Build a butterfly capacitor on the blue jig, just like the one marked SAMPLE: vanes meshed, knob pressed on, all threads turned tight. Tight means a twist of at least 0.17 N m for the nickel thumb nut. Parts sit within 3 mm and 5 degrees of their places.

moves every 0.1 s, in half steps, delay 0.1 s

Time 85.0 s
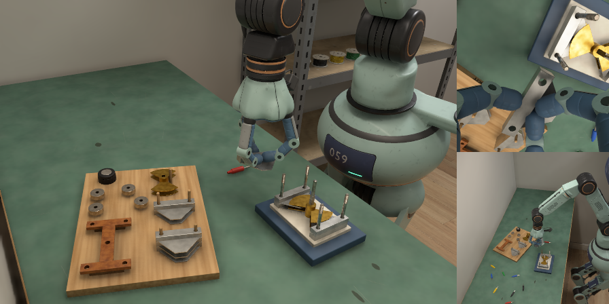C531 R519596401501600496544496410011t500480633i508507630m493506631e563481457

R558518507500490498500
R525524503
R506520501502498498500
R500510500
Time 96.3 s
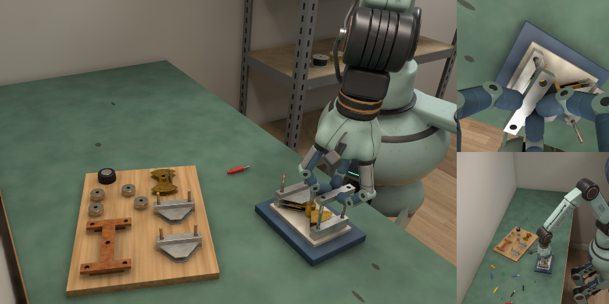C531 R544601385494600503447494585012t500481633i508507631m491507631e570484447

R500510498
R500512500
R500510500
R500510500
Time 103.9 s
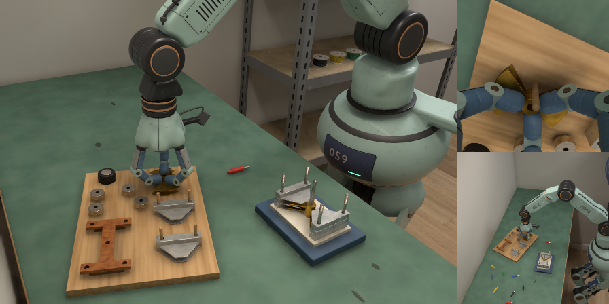C531 R472620417500600501507501400012t500483632i512507632m491505632e533504451

R504442499t500507496m509495493
R510424498500498500500
R529418491500496500500i488492491
R554428482500492500500t500508495m510495492
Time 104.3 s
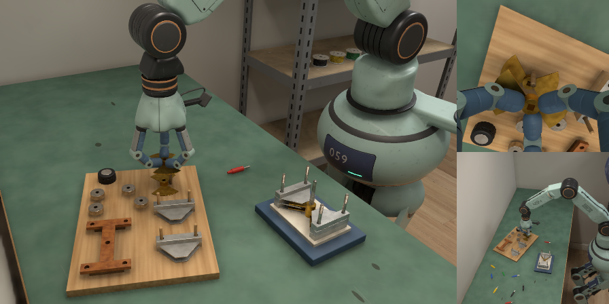C531 R473608417499600500507500400012t500483632i512507632m491505632e537498453

R582450472500486500500i487491489m511494491
R605474464500482498500t500509494i486491488m512494490
R615490460500476498500
R617498462502472498500
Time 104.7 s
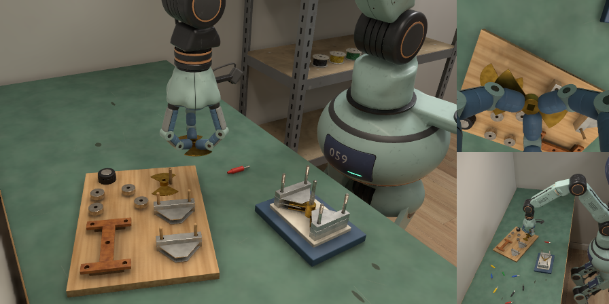C531 R490597411499600500517500401012t500483632i512507632m491505632e550488455

R621500461502472498500
R619500461500472498500
R619500461500474498500
R615500462500478498500
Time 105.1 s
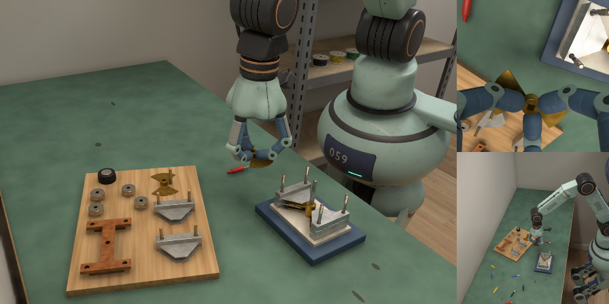C531 R516596402499600500537501407012t500483632i511507632m491505632e562483456

R596504468500484498500
R571506475500488498500
R538514487
R515518495500498498500
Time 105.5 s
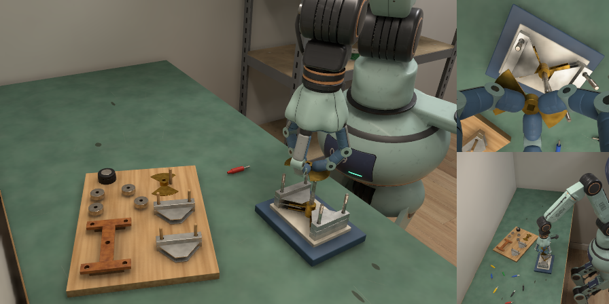C531 R537597395499600501549501413012t500483632i511507632m491505632e569480455

R506512497m512495491
hold
R500500500
hold
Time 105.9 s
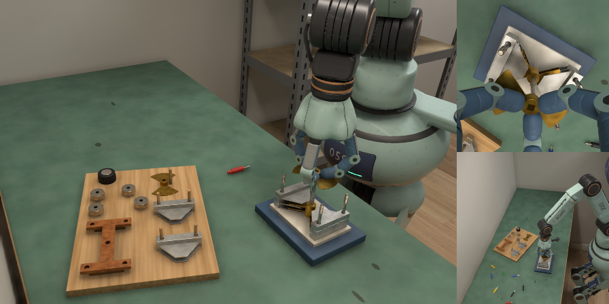C531 R539599394500600501550501413012t500483632i512507632m491505632e568481454

R500500500500502498500
R499500496501518494500
R497500493502534489500
R497502494502526491500
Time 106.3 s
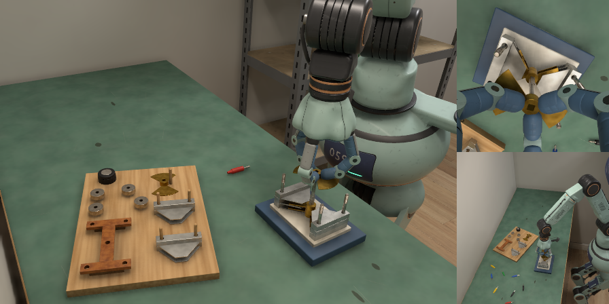C531 R539599393503600501542499409012t500483632i512507632m491505632e568481454

R500502498
Ri485490487m512495492
hold
hold
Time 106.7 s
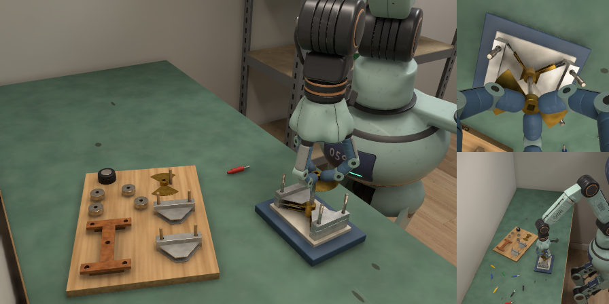C531 R539600393506600501534499406012t500483632i511507632m491505632e567482452

R500500500
R500504500498498502500
R502508500
R502510502
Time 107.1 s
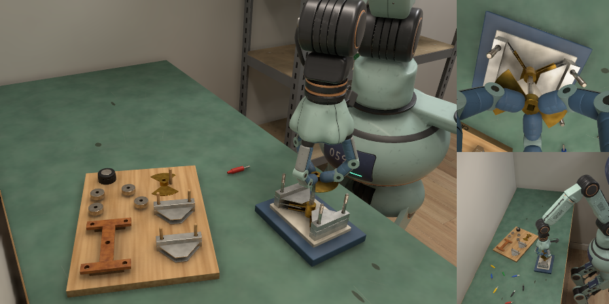C531 R539600393505600501535499406012t500483632i511507632m491505632e567482452

R500510500
R498510500
R500512500
R500512500
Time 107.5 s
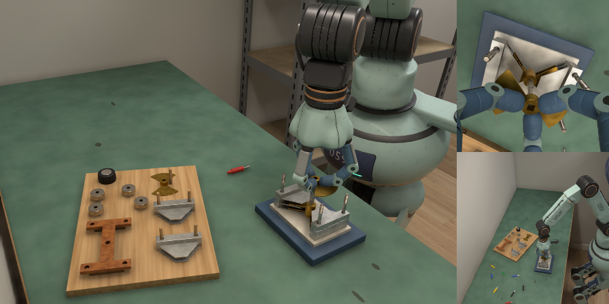C531 R539603393505600501535499406012t500483632i511507632m491505632e566483451

R500512500
R500510500
R500510500m512496492
R500510500
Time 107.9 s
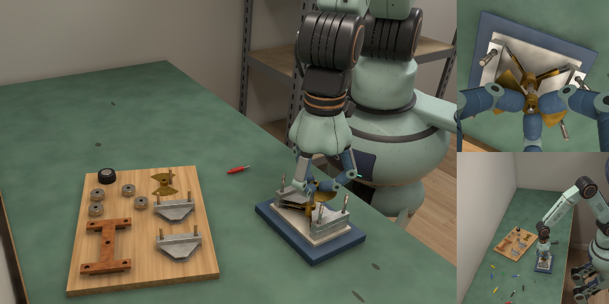C531 R539605393505600501535499406012t500483632i511507632m491505632e566484450

R500512500
R500512500
R500512500
R500510500
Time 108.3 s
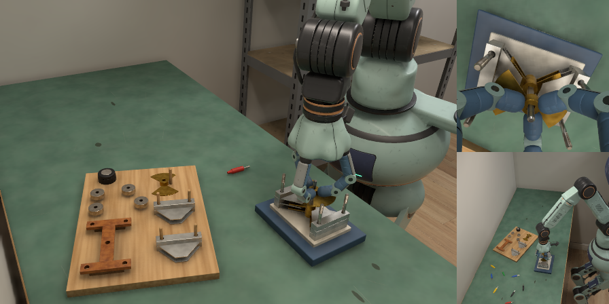C531 R539608393505600501535499406012t500483632i511507632m491505632e565485449

R500510500
R500512500
R500512500
R500510500
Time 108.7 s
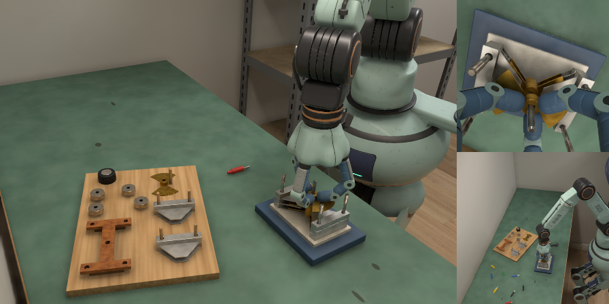C531 R539610393505600501535499406012t500483632i511507632m491505632e564486447

R500510500i485490486m512496493
R500510500
R500512500
R500510500
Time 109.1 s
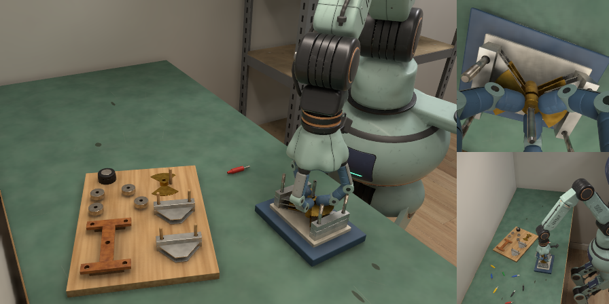C531 R539613393505600501535499406012t500483632i511507632m491505632e563487446

hold
hold
Rt500505497i491494493m507498496
R500500500t500501500i499499500m501500500
R500498500t500498500i502501500m498501500
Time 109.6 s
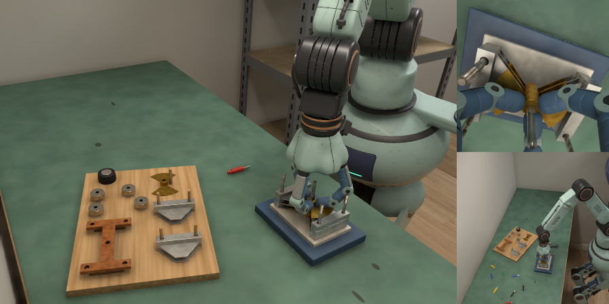C531 R539613393505600501535499406012t500483632i512507632m491505632e563487446

R500496500t500496500i504502500m496502500
R500482500t500491500i509505500m488507500
R500464500t500491500i509504500
R500442500t500497500i506503500m492505500
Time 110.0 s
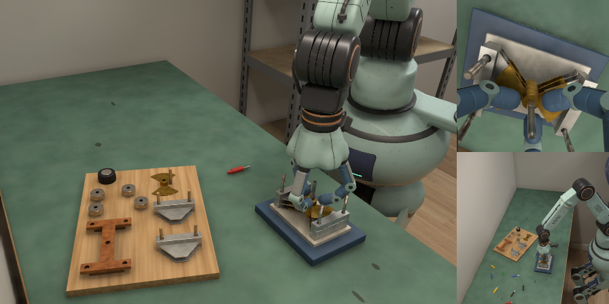C531 R539610393505600501535499406025t500476632i517511633m484509633e564486447

R498428500t500501500m497502500
R486442501500502500500
R467466500500504500500
R435484502500504500500
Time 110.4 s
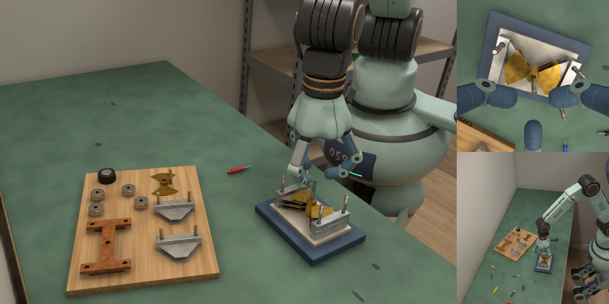C531 R537598393504600500534499406033t500475632i521512633m479512633e567482453

R405496504498506500500
R387502505498510502500
R377506505498512502500
R375518505497512505500
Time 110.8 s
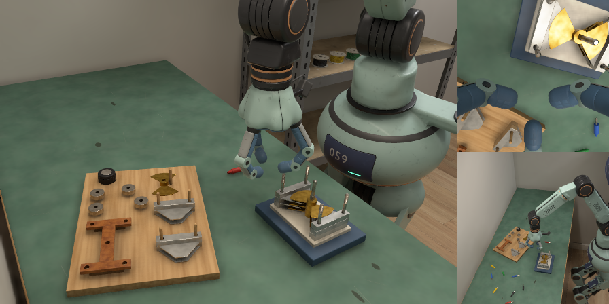C531 R515597394504600499529498404033t500476632i521512633m479512633e560485452

R375534505497512505500
R379550504497510505500
R393558504497508505500
R421548503499506504500
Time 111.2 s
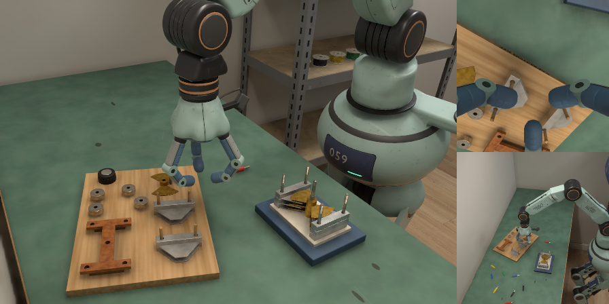C531 R489605396502600497521496402033t500476632i521512633m479512633e546495447

R454530503498504502500
R480516502498502502500
R496506499
hold
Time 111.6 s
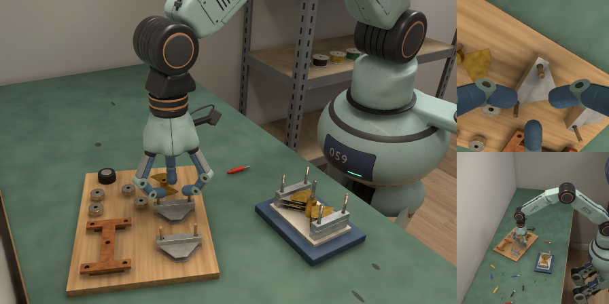C531 R480611396501600496519496402033t500476632i521512633m479512633e538503445

hold
R500508500
R500518502500502500500
R502530502
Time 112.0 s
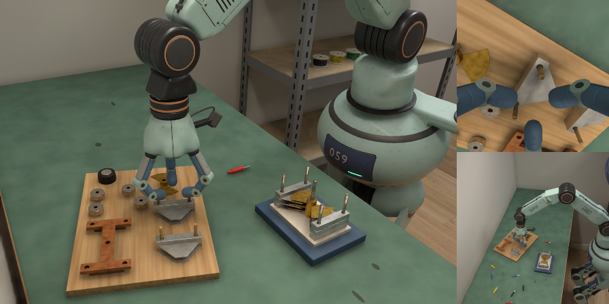C531 R480612396501600496519496402033t500476632i521512633m479512633e538503445

R500538500
R500534498
R500522498
R500510500
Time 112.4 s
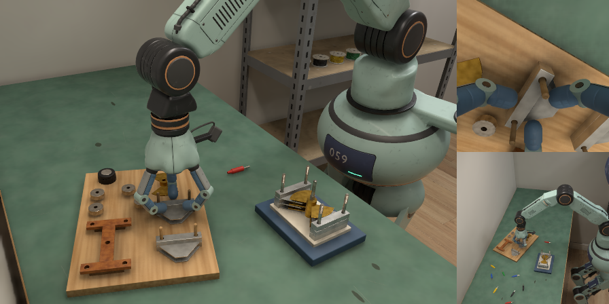C531 R480619396501600496518496402033t500476632i521512633m479512633e536506443

hold
hold
R500502502t500506500i496497500m504497500
R502504502
Ri496497500m504497500
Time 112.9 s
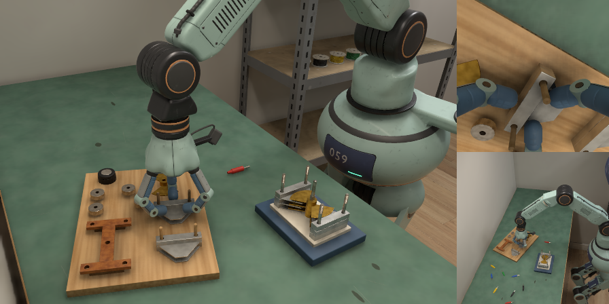C531 R480620397501600496518496402031t500477632i521512633m480512633e535507443

R500502500t500503500i496498500m504498500
Rt500498500i496498500m504498500
Ri496498500m504498500
Ri501500500m504497500
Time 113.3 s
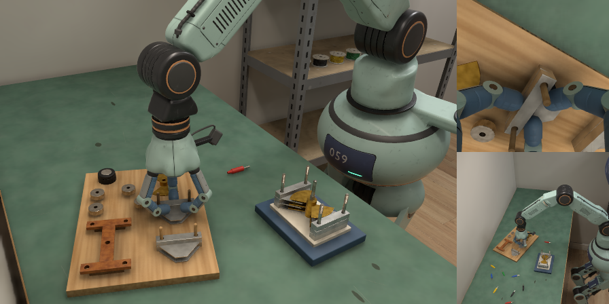C531 R480620397501600496518496402021t500481633i516509632m485509632e536507443

Ri501501500m504497500
Rm504497500
Rm504497500
Rm504497500
Rm504497500
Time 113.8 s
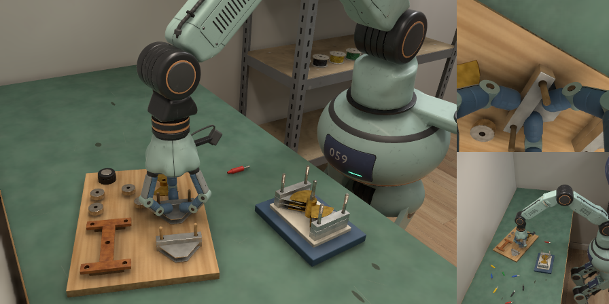C531 R480620396501600496518496402018t500479632i515509632m490507632e535507443

Rm504497500
Rm504497500
Rm502498500
R501500504t500503499i498498499m502497498
R503486504t500506498i495497497m504496496
R502468502
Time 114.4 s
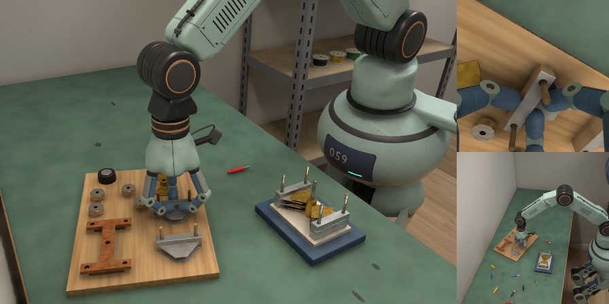C531 R480620397501600496518496402016t500479632i515509632m492507633e536507443

R502440502t500505498i496497498m505495496
R508420500500498500500i497498499
R531418504500494500500t500505498m504494496
R558426507500490500500
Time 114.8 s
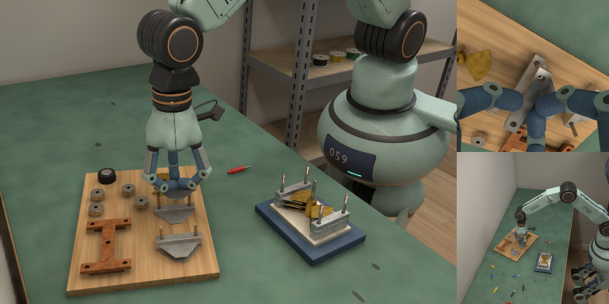C531 R481606397501600496519496402010t500481632i510506629m495507632e539501446

R590448512500484500500
R610474514502480500500
R623490516502474498500
R623498516502472498500
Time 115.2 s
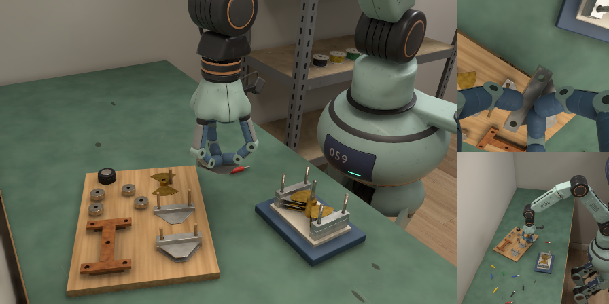C531 R502597399500600496532496405009t500482633i509505629m495507632e553488452

R621500516500474498500
R613502515500478498500
R590508514502482498500
R561516509502488498500
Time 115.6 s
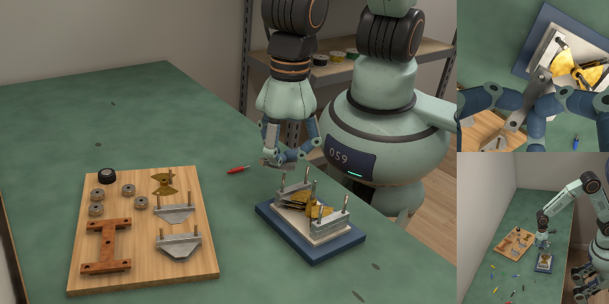C531 R528597402501600496549496413009t500482633i509505629m495507632e566480459

R531522502
R510522500
R500514500
hold
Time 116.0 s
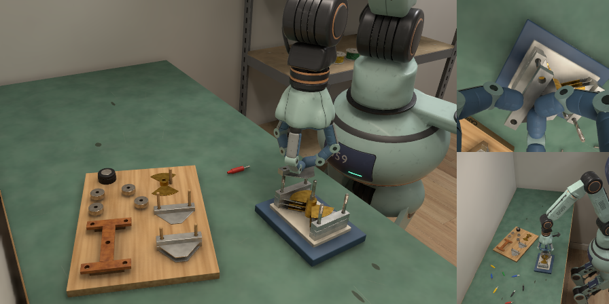C531 R533601403502600497552496415009t500481633i510505629m495507632e568479459

hold
hold
R502496498508500511500
R504490497514500520500
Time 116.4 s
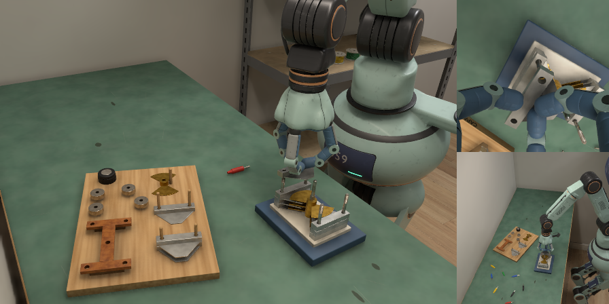C531 R533601403502600497552497414009t500481633i510505629m495507631e567480459

R502492498511500516500
hold
hold
R500500500
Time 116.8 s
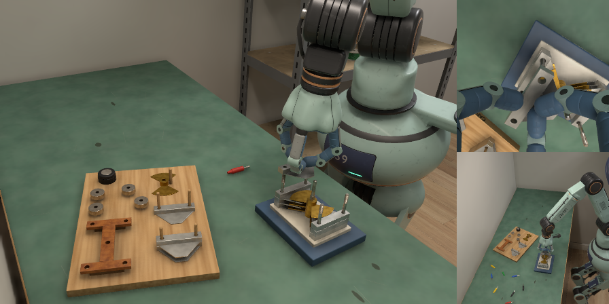C531 R533600403493600504552507415009t500482633i510505629m495507631e569479457

hold
R500500500502498498500
R500504500504498497500
R500508500
R500510500
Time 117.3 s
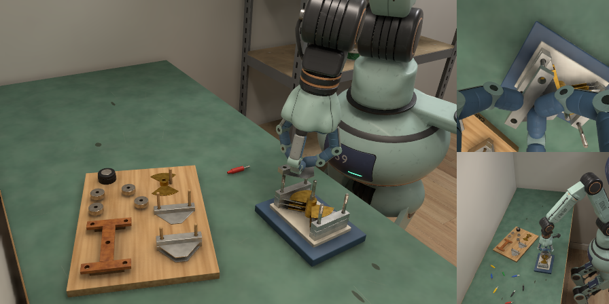C531 R533600403494600505553508415009t500482633i510505629m495507631e569480457

R500510502
R500512502
R500512500
R500510500
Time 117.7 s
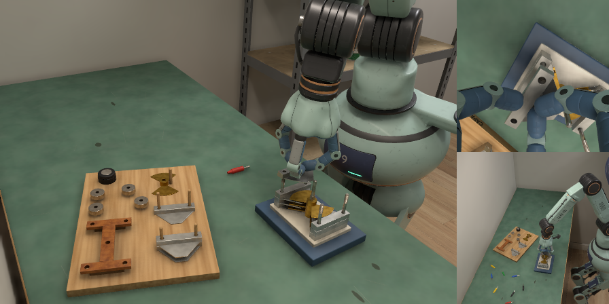C531 R533603403494600506552508415009t500481633i510505629m496507631e568481455

R500510500
R500512500
R500512500
R500510500
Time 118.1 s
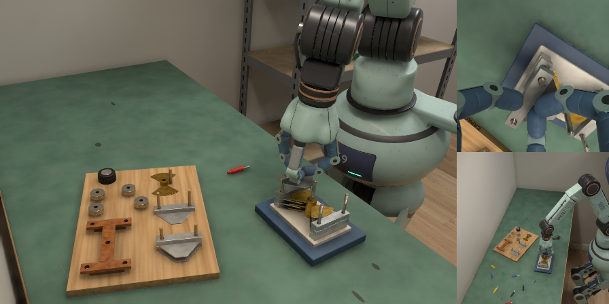C531 R533605403494600506552508415009t500481633i510505629m496507631e567482454

R500510500
R498512500
R498512500
R500510500
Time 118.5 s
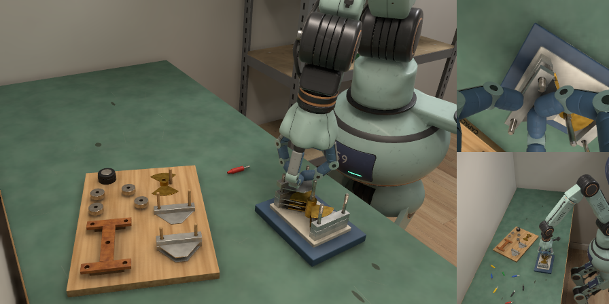C531 R533608403494600505552508415009t500482633i510505629m496507631e566482453

R500510500
R500512500
R500510500
hold
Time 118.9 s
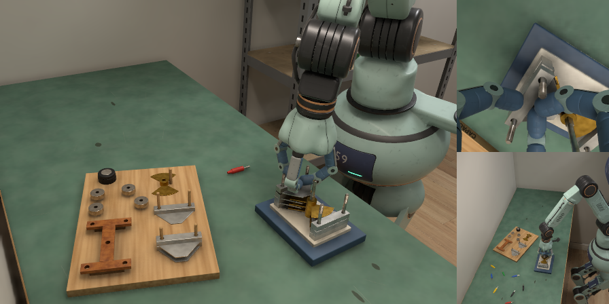C531 R533610403494600506552508415009t500482633i510505629m496507631e565483451

hold
Rm503495497
R500500500t500501498i503502501m497499499
Rt500496500i508505503m489503501
R500494500t500494501i511507503m484506501
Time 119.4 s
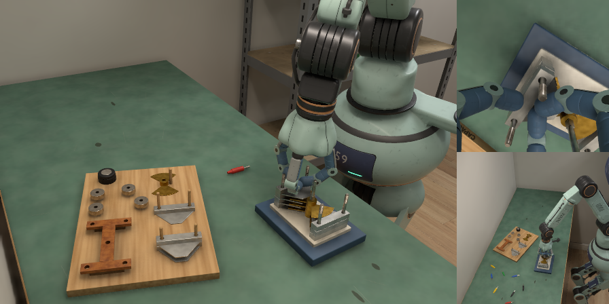C531 R533610403494600506552508415009t500482633i510505630m496507631e565483451

R500478500t500494501m485505502
R500460500t500497500i506504501m491503501
R498444498
R491438494500502500500i501500500
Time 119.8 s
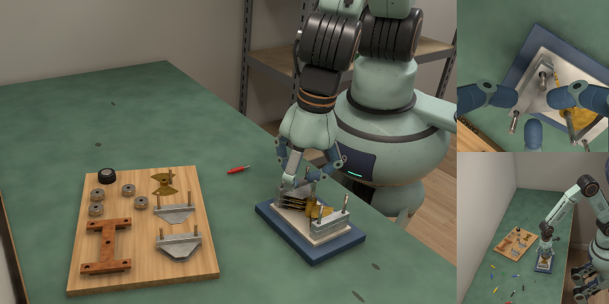C531 R533606403494600505552508415031t500476633i520512632m480512633e567482454

R468456482498506498500
R443482466497510496500
R413496447495516495500
R392502435493522495500
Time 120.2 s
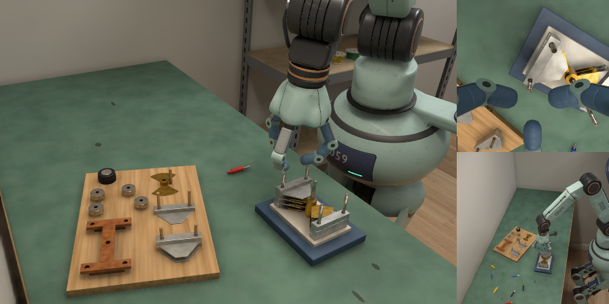C531 R526596399495600504549506413033t500476633i521512632m479512633e566481455

R381514431493528495500
R383530430493530497500
R386550434491526498500
R397560440491520498500
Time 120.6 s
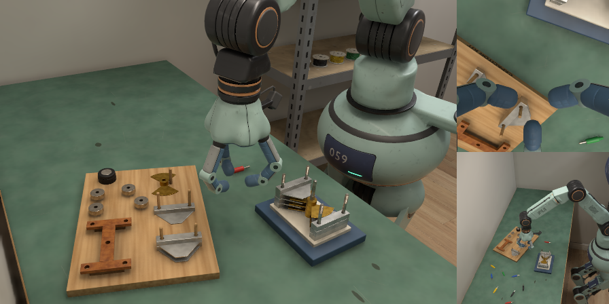C531 R502599384500600501531501405033t500476633i521512632m479512633e551495443

R424552455494514499500
R454536472494508501500
R479518488496504503500
R493506495498502502500
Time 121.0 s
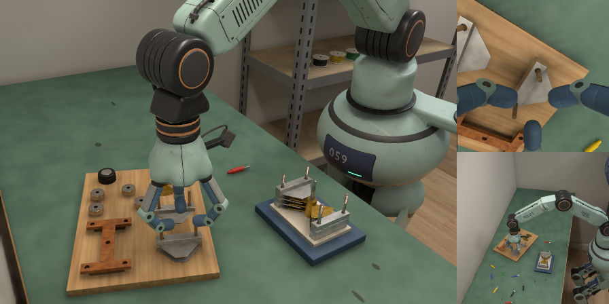C531 R485610375502600496520496402033t500476633i521512632m479512633e539512435

R500500498
hold
R502502500
R500508500500502500500
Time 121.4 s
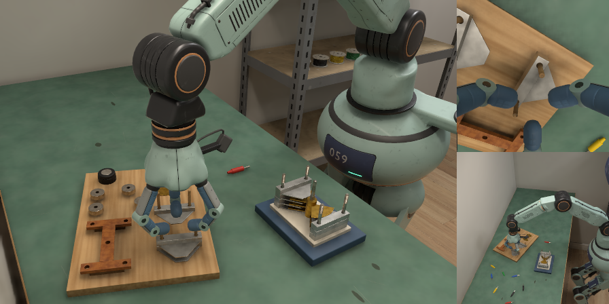C531 R484610374501600496519496402033t500476633i521512632m479512633e539512434

R500518500
R500530500498502500500
R500538500
R500536500
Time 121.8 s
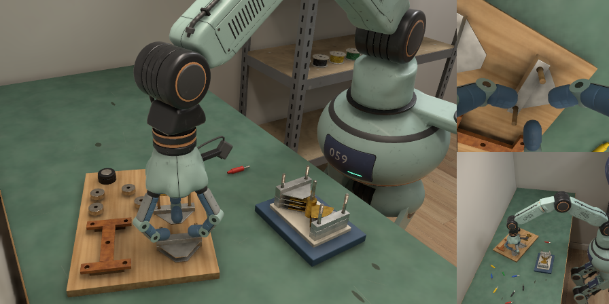C531 R484614374501600495518495402033t500476633i521512632m479512633e538514434

R500524500
R500512500
hold
hold
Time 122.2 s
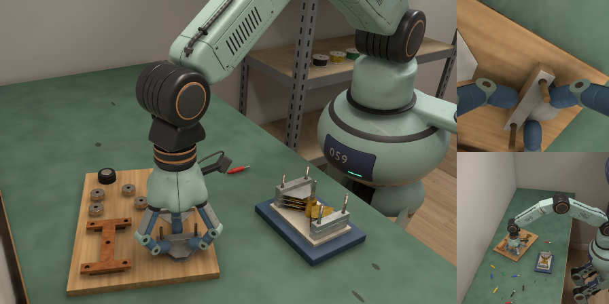C531 R484620374501600495518495402033t500476633i521512632m479512633e537516433

hold
Rt500505500i496498500m505498500
hold
R500500502t500505500i496498500
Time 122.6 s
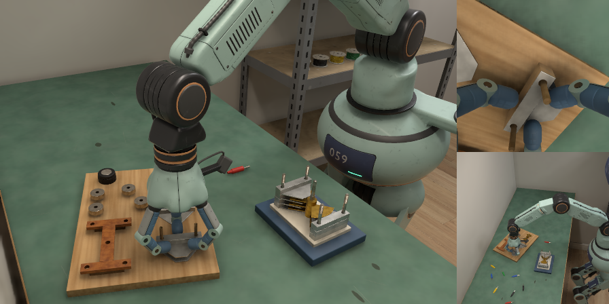C531 R484620374501600495518495402029t500478633i520511632m481511633e537516433

Rt500504500i496498500m504497500
Ri496498500m504497500
Rt500498500i496498500m504497500
Ri501500500m505497500
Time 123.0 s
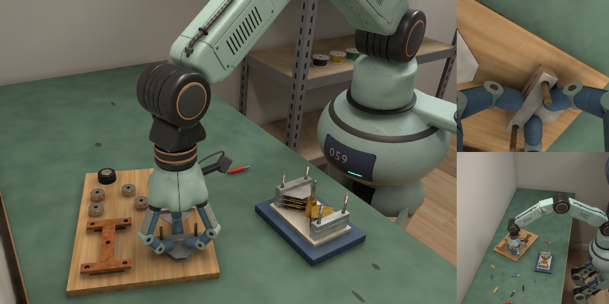C531 R484620375501600495518495402020t500482633i515509633m485509633e537516433

Ri501500500m505497500
Rm505497500
Rm505496499
Rm505496499
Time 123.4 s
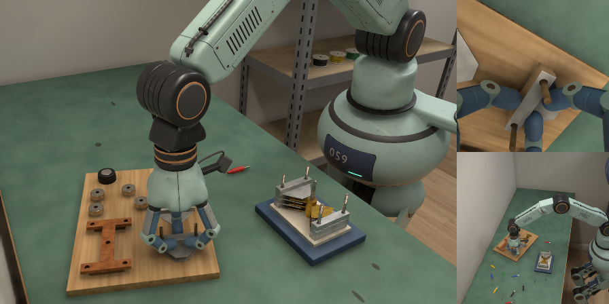C531 R484620374501600495518495402019t500479633i516509633m490507633e537516433

Rm505496499
Rm505496499
Rm505496499
Rt500504498i497498498m503497497
Rt500506498i494497497m504495495
R500494502i494497497m504495495
